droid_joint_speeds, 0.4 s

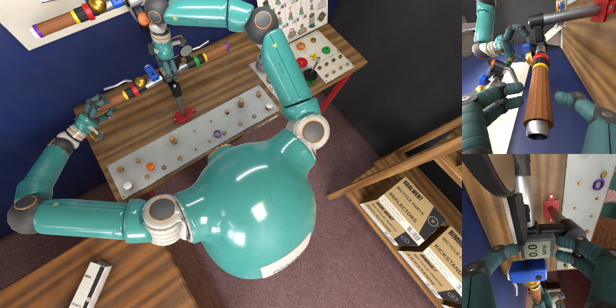R joints 131 37 -97 66 -52 82 52, 546 7 217, -4 16 -99, -100 -1 4, 51, tips 0 -37 137, 12 31 131, -12 31 131. L joints 89 81 -99 84 37 63 39, 567 230 183, 31 -95 8, 21 -2 -98, 43, tips 0 31 129, 12 -30 131, -12 -29 131. Torso joints 441. Base. Camera -67 134 932, 28 -21 -94, -54 -84 3

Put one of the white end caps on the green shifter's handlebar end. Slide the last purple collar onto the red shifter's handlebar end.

[0.05, 0.00, 0.03, -0.08, 0.03, 0.10, -0.03, 0.42, 0.000, -0.016, 0.016, 0.000, 0.033, 0.039, 0.000, 0.032, 0.039, 0.00, 0.00, 0.00, 0.00, 0.00, 0.00, 0.00, 0.66, 0.000, 0.000, 0.000, 0.000, 0.000, 0.000, 0.000, 0.000, 0.000, 0.000, 0.000, 0.000, 0.000]
